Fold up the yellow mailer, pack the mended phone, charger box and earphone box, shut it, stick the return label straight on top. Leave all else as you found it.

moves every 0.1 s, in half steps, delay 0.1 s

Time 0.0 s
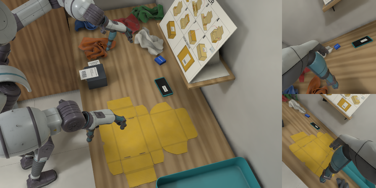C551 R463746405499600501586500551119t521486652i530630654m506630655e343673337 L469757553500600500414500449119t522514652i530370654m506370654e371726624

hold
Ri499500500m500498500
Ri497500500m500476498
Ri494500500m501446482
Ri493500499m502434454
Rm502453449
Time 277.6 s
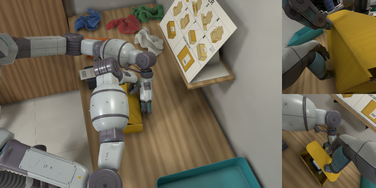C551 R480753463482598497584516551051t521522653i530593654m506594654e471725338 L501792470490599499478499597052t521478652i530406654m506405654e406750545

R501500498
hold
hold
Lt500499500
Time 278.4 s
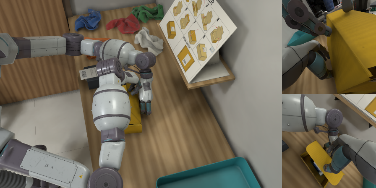C551 R480754464481598498584517551051t521522653i530593654m506594654e471726339 L501792470490599499478499597052t521478653i530406654m506405654e405750546

hold
R488514499500500492500e500500494 Lt501500500
R476528497501500482500 L500500500i500500501
R470534496503500474500
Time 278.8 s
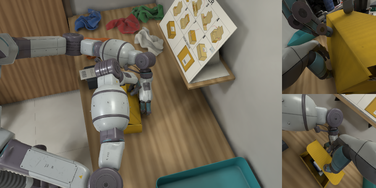C551 R479756464485599498585514551051t521522653i530594654m506594654e471726339 L501793470490599499478499597052t521478653i530406654m506405654e405750546

R471530498504500470500i499500501
R473530499503500468500
R475526499501500465500 Li500500499
R473524499502500463500e495516503
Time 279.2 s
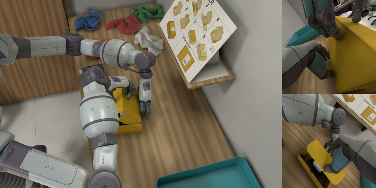C551 R474762464507600501586493551052t521521653i529594655m506594654e469730337 L501792470490599499478499597052t521478653i530406655m506405654e405751546

R473524499504500462500e495518505
R476530497504500462500i500500499e492524506
R480538498502500463500
R487540501503500468500t501501499i501500499
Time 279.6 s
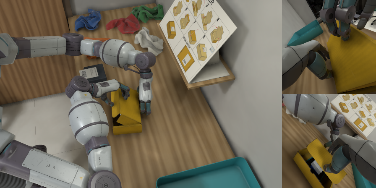C551 R470767463534594504581469550052t521521653i529594655m506594654e468734337 L501792470490599499478499597052t521478653i530406654m506405654e405750546

R496542501501500473500t501501500
R508540500500500484500t501501500 Lt501500499
R515538500i500499500e493512494
R504538499e495510495
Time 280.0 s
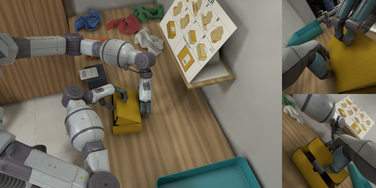C551 R470774463548588505575456550053t522522653i530595654m506594654e466741339 L501792470490599499478499597052t521478653i530406654m506405654e405750546

R490534499 Li500500501
R488526499i500498501
Ri500499501
R500504500t499505499i500497500m500499500 Lt501500501
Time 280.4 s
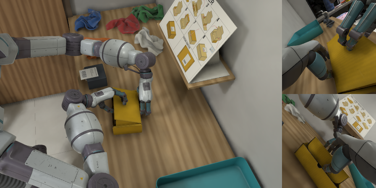C551 R469779463549587505575456549054t522521653i530596655m506594654e465743338 L501792470490599499478499597052t521478652i530406655m506405654e405750546

Rt499507499i500496499
Li500500499
R504502499498500508500t500503500i500498500
R511500499498500522500t500499500i500500501m500501500
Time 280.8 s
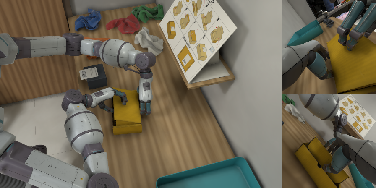C551 R469779463548588505575456550052t522523653i529596654m506593654e464743338 L501792470490599499478499597052t521478653i530406655m506405654e405750546

R517498499497500534500t500498500e505478483
R519498497497502541500t500498500i500501500m500502500e507474483
R518502497496504543500t499499500m500502500e506478487
R511508497497504541500t499500500i500501500m500502500
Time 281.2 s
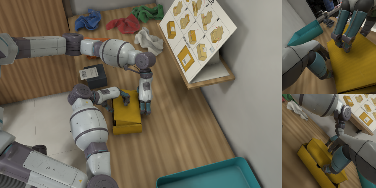C551 R470779463526596503584476549058t523518653i529599655m506595654e465740336 L501792470490599499478499597052t521478653i530406654m506405654e405750546

R504514499495504540500t499497500i500503500m500505500
R497520497496504538500t499497500m500505500
R492520498494504536500t498498500
R492522500495502532500i501501500m500502500 Lt501501500i500500501
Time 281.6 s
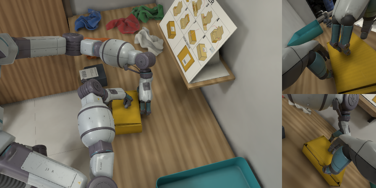C551 R469782462500600501588500547067t522515653i529604655m506600654e465739335 L501792470490599499478499598052t521478653i530406654m506405654e405750546

R494518500497500524500t499500500i501498500e501500502
R496512499
Ri501497500m500501501
Ri501496500 Li500500499
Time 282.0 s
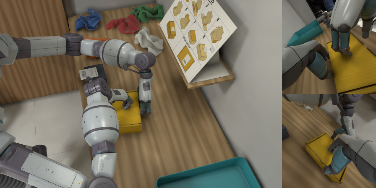C551 R468783462488599500588511547069t521514653i530605655m506602653e466739335 L501792470490599499478499598053t521479653i530406655m506405654e406751546

Ri501496500
R496500501t500503500i500497500m500498501 L504482501t500497500i500505500m500503500
R496472499t500507500i499496500m500494501 L512448501t500493500i500508500m500506500
R498444499499500502500t500510500i499493500m500490501 L514418508t500490500i500511500m500509500
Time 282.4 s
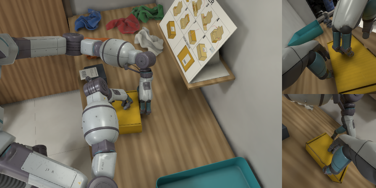C551 R468782462487599499588512547065t521516653i530601655m506601654e466739335 L501790470490599499478499597049t522477653i530408655m506407654e406750546

R498430499501500496500t500511500i500491500m500489500 L507412519501500498500t500489500i500505500m500510500e510456515
R494440498503500490500t500510500i500489500m500489500 L490428537501498496500t500496500i500505500m500505500
R493454496505500483500t500503500i500495500m500495500 L471454560502496494500t500497500m500504500
R491472495506500479500t500503500i500495500m500497500e502488492 L455476579500494492500t500496499i500504499m500501500
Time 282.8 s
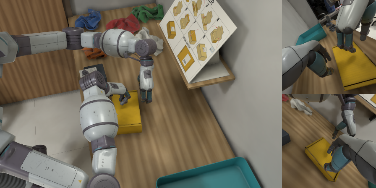C551 R467769462492600501588507547040t521528653i530590655m506587655e468734336 L502774475492600499477499597030t522467653i530417655m506417654e407742549

R491480495506498477500t500501500i500499500 L452480584500494492500t501484496i500510497m500505498
R491484495508498477500t501508498i500494499m500496499 L452480582500494492500t500499500i500500501m500501500
R491484493508498477500t500502500i500498500m500499500 L453482580502494494500t500497499i500501500m500502500
R493488494507500481500t500505499i500497499m500498499 L461484564501496496500t499507502i500495501m500499501e440484545
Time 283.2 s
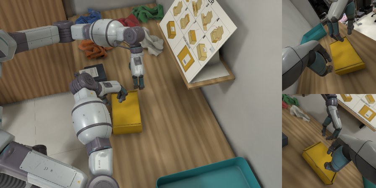C551 R466765461509599506587489547032t522532653i530585654m506584654e467732333 L492769493499600500472500596019t522460652i530422654m506420654e393741562

R496496499503500490500t500498501i500501501m500501501 L480492534501498498500
Rm500501500 Li500497501
hold
R502500499t500499500
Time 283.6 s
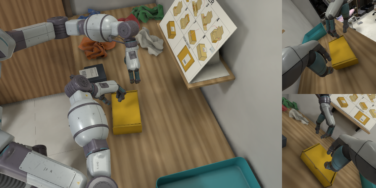C551 R466764461515598508586483547033t522531653i530586655m506585654e467733333 L488768499500600500471500596025t521465653i530419655m506419654e385739568

hold
L498498501
R498500499 L498498501
hold
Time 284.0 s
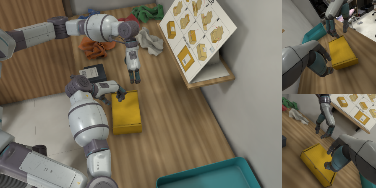C551 R466764460515599508586483547034t522531653i530586655m506585654e467733332 L488768499500600500471500596025t521465653i530418655m506419654e385739568

hold
R500500500
L498500499 B492500500
B477500500
B463500500
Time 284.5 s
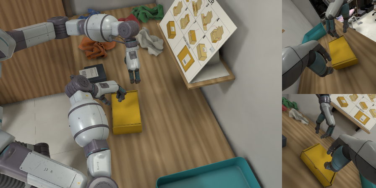C551 R466764460515599508586483547034t522531653i530586655m506585654e466733332 L488768499500600500471500596025t521465653i530418655m506419654e384739567

B458500500
B464500500
B480500500
hold
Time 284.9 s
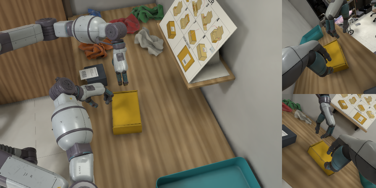C551 R448763456516598509586482547034t522531653i530586655m506585654e451733328 L470766494501600500471500596025t521465653i530418655m506419654e369739563

hold
hold
hold
hold
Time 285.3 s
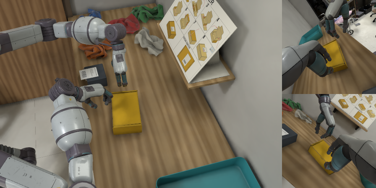C551 R450765456515599508587483547034t522531653i530586655m506585654e450733328 L472769495500600500471500596025t521465653i530418655m506419654e368739563

hold
hold
hold
hold
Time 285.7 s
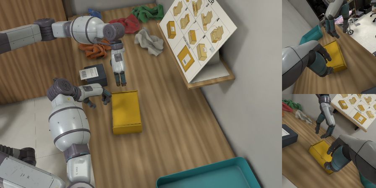C551 R449764456515598508586483547034t522531653i530586655m506585654e450733328 L471767494500600500471500596025t521465653i530418655m506419654e368739563

hold
R469510535505504489500 L510500503
R445522570508506477500e509548600 L522502504500502500500
R429530590510506472500e509556631 L529506508500504500500
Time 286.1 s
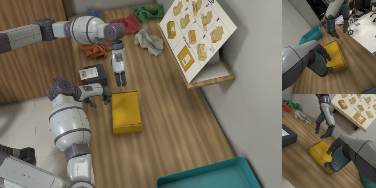C551 R447764458518598510586480546034t522531653i530586655m506585654e450735331 L471767494500600500471500596025t521465653i530418655m506419654e368739563

R430528593512508470500e501550637 L529504508500504500500
R429530590512508470500e492550641 L528504506500504500500
R430528586512508470500e483544641 L528498506
R430528586512508470500e475540641 L528502506501502498500
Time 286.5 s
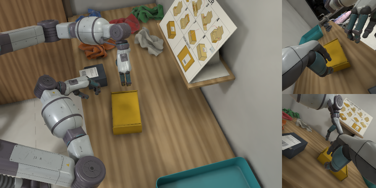C551 R434770477538591516582459539034t522531653i530586655m506585654e451746359 L478768496500600500474500596025t521465653i530418655m506419654e373739560

R432528589512508470500e457556631 L528502506501504498500
R432530589510506472500e429588613 L528504506500504500500
R432532587510506472500e405610594 L528502506
R433532585512508472500e398604584 L528502504500502500500
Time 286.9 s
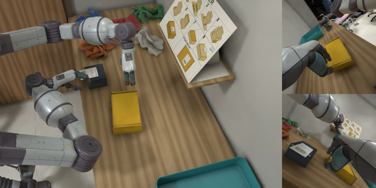C551 R420775495557579521573439530034t522531653i530586655m506585654e441759386 L483769497500600500476500597025t521465653i530418655m506419654e378738557

R433532585512508470500e395590579 L528500506501504498500
R432532587512506470500e387584570 L526502505
R438530582512506472500e385578555 L525504507500502500500
R461520551507502481500e423550530 L516502502500502500500
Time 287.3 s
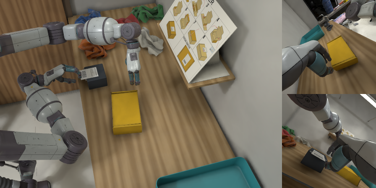C551 R406780514573564523561423520034t522531653i530586655m506585654e419778403 L489769498500600500478500598025t521465653i530418655m506419654e383738554

L506500500
R504502499
hold
hold
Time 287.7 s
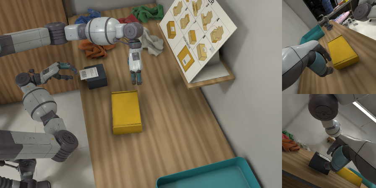C551 R401782520579557524554418517034t522531653i530586655m506585654e409785407 L491769499500600500479500598025t521465653i530418655m506419654e385737552

hold
R501502502 L499500502
R502504501 L502500501
hold
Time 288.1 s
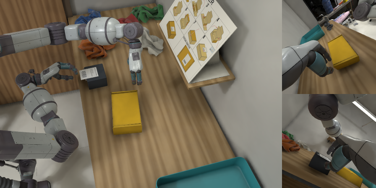C551 R402782520578557524554418517034t522531653i530586655m506585654e409785407 L491770499500600500479500598025t521465653i530418655m506419654e385737552

hold
L499500502
hold
R512506503500502500500e493506494
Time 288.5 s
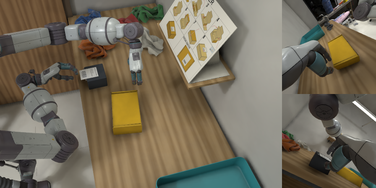C551 R402783520578557525555418517034t522531653i530586655m506585654e409785407 L491770499500600500479500598025t521465653i530418655m506419654e385737552

R531516509e482520483
R540520511e476528475
R539514511e474530474
R535504510e473526478
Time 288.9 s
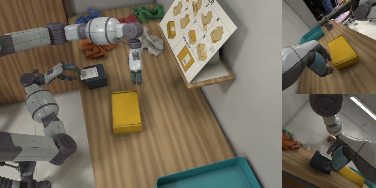C551 R407785522578557523555418516034t522531653i530586655m506585654e406788404 L491770499500600500479500598025t521465653i530418655m506419654e385737552

R533502509e472526480
R525498507e477520485
R512500503
hold
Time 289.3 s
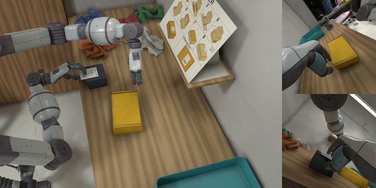C551 R413786524578558523555418516034t522531653i530586655m506585654e401793400 L491770499500600500479500598025t521465653i530418655m506419654e385737552

hold
hold
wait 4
Rt500504500i500495499m500497500
Rt500505500i500493499m500496500
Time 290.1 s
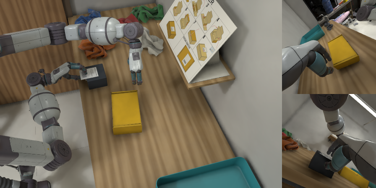C551 R414786524579557524555418516034t522531653i530586655m506585654e400794400 L491770499500600500479500598025t521465653i530418655m506419654e385737552

Rt500505500i500494500m500496500
Rt500504500i500496500m500496500
Rt500504500i500496500m500496500
Rt500504500i500495500m500496500
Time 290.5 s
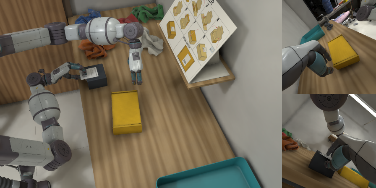C551 R414786524579557524555418516023t522536653i530579655m506580654e400794400 L491770499500600500479500598025t521465653i530418655m506419654e385737552

R499498498t499504500i500495500m500496500
Rt499504500i500495500m500496500
R500500500t500504500i500495500m500496500
Rt500505500i500495500m500496500
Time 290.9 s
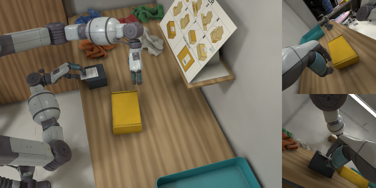C551 R414786524579557524555418516012t521541653i530573655m506575654e400794400 L491770499500600500479500598025t521465653i530418655m506419654e385737552

Rt500505500m500495500
Rt500505500i500500499m500495500
Rt500506499i500500499m500498500
Rt501503499i500495499m500499499
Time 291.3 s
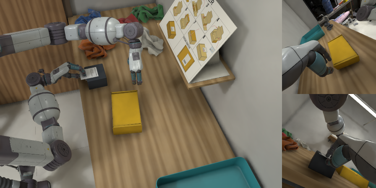C551 R413785524579557524555418516005t521545654i530570655m506571655e400794400 L491769499500600500479500598025t521465653i530418655m506419654e385737552

Rt501506497i500492498m500497498
Rt501509497i500489497m501495498
hold
hold
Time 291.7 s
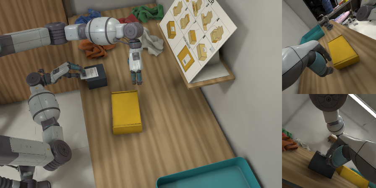C551 R414785524579557524554418516000t521549652i530569655m506570654e400794400 L491770499500600500479500598025t521465653i530418655m506419654e385737552

hold
R500496500m500497498e492506500
R496484499e482512499
R490474497e471516498
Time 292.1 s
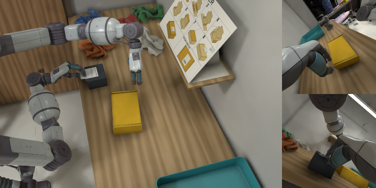C551 R414785524579557524554418516000t522550652i530568655m506569654e400794400 L491770499500600500479500598025t521465653i530418655m506419654e385737552

R483464495t501507498i499491497m500497499e477510502
R488450490i499493498e495500505
R505440481500502500500i499494498e514492502
R535452456500504500500t501508497m500497499e530494475
